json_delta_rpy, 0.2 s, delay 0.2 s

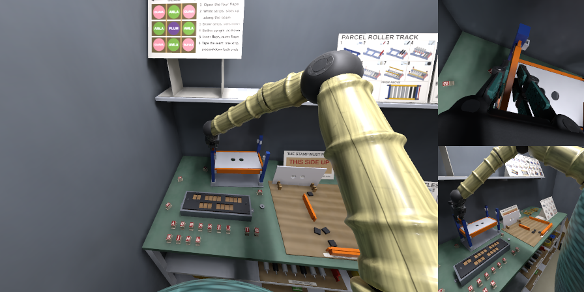R 893 118 267, 57 5 -82, 8 -100 0, 18. Base. Camera 137 8 805, 81 8 -58, 10 -100 0

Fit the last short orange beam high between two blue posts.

{"arm": {"position": {"x": 0.2, "y": 0.8, "z": 0.9}, "grip": 0.23}}
